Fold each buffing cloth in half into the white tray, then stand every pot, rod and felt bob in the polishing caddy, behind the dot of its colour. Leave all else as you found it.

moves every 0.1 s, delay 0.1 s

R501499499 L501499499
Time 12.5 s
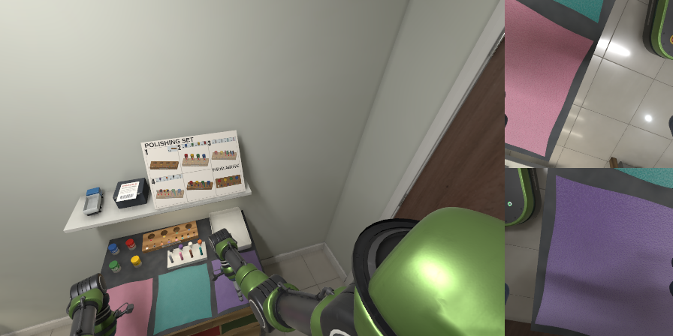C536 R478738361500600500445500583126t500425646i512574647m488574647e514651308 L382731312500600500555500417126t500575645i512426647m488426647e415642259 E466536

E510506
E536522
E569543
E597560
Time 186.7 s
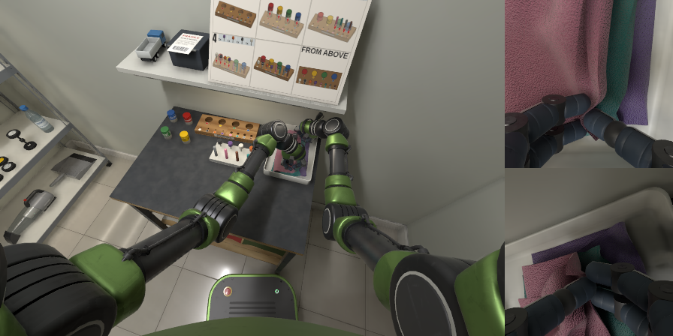C557 R558688414498589545586524456000t500497641i512506644m488508645e562642296 L544688372513599509596489472000t500505641i512493645m488492645e476635297 E500557

R503502499499500495500 L504502497502500505500
R501501499499500496500 L503501497501500504500
R501500499
hold
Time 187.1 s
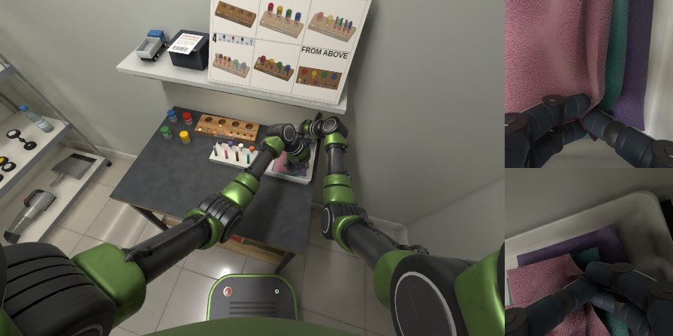C557 R560689414503590543588518455000t500497641i512506644m488508645e561642296 L546689371507599511596496472000t500505641i512493645m488492645e478634297 E500557

hold
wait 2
Rt500508496i500491496m500490496 Lt500490495i500510495m500510495
Rt500496502i500502500m500500499 Lt500503501i500499499m500499499
Rt500487504i500509502m500508501 Lt500512504i500492502m500492502
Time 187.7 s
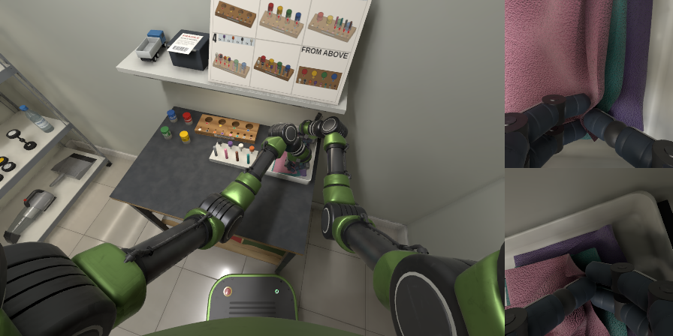C557 R560689414504590543588518455000t500496641i512507645m488508645e562642296 L546689371507599511596497472000t500505641i512492645m488492645e478634297 E500557

Rt500485505i500510502m500509502 Lt500513504i500491502m500491502
Rt500489503m500508502 Lt500511503
Rt500496501m500504501 Lt500504502
Ri500501500 Lt500501500i500499500m500499500
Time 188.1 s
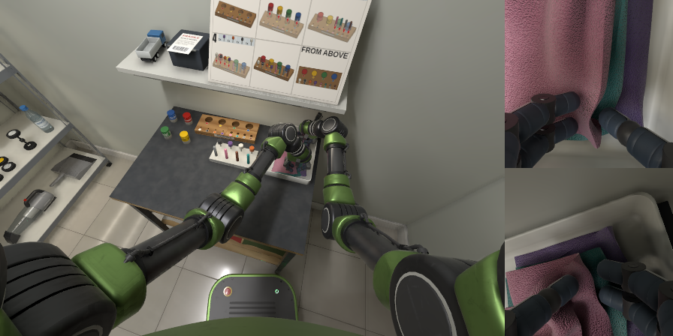C557 R560689414504590543588518455017t500482646i512516647m488516646e562641296 L546689371507599511596497472017t500518646i512483647m488483647e478634297 E500557

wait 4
R499498499 L499498498
R501497499500500499500 L500498498
R503496498500499498500 L501497497500500499500
R506494497500498497500 L504496496
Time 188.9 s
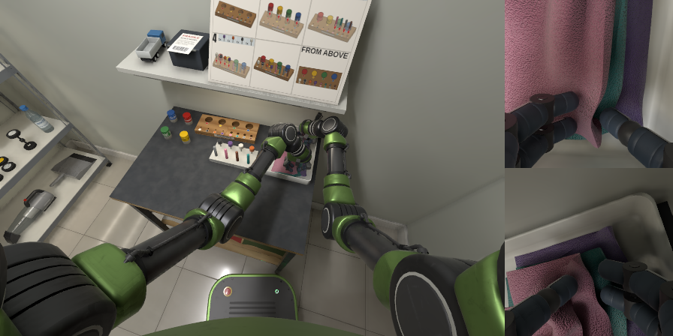C557 R561688414504590543588517455017t500482646i512516647m488517646e562642296 L546689371507599511596496472017t500518645i512484646m488484647e478634297 E500557

R508492496499497497500 L506494495501500497500
R506490497500497499500 L506492495501500497500
R503489498500496500500 L503491495501500496500
R500489498501497502500 L501490495501500496500
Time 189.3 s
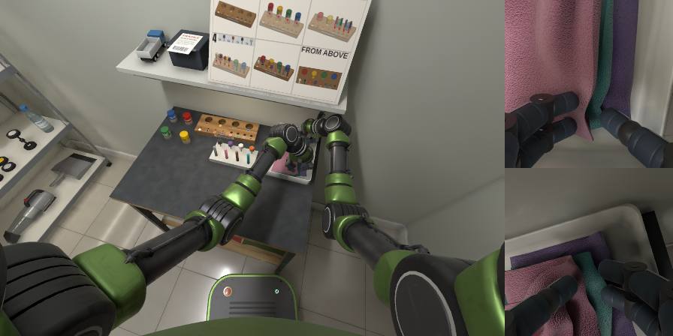C557 R563686413505590543590515459017t500482646i512516647m488517647e562641296 L548686370510599512596494472017t500518645i512484646m488484647e478635296 E500557

R499489497502497503500 L499490495501500495500
R499490497503497505500 L498489496501500495500
R499491496503497506500 L497489496501500495500
R500492496504498508500 L497489496501499496500
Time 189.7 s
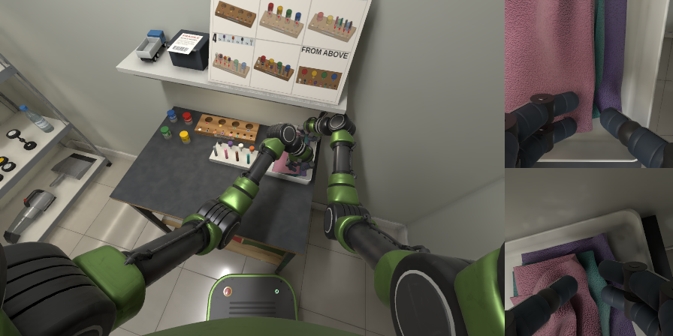C557 R563682413498589545590521463017t500482646i512516647m488517647e564642296 L548683368516598513595488472017t500518645i512484646m488484647e476637294 E500557

R500494496504499509500 L497490496501499496500
R499496497503499508500 L498491497501499497500
R499497498502500506500 L499494497501500497500
L499496498
